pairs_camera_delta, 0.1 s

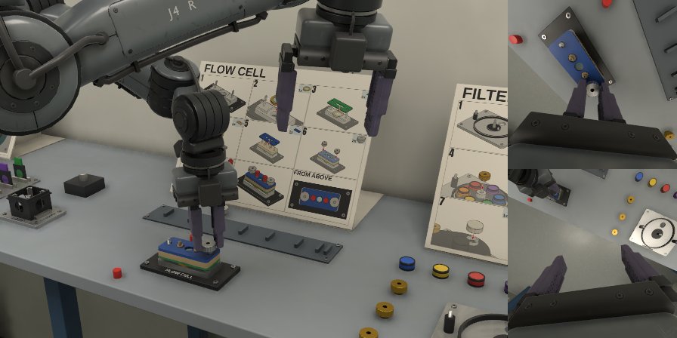R 85 -57 701, -9 85 52, 99 5 9, 94. L -74 114 978, 2 94 35, 96 -12 26, 24. Base. Camera 521, -3 -93 -36

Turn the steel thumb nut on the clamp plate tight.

R: position x=+0 y=+0 z=+0 | L: position x=+1 y=+0 z=+0 rotation rx=+0.9 ry=+28.4 rz=+10.6 grip=-5 | base forward=+0 left=+0 turn_left=+0.0
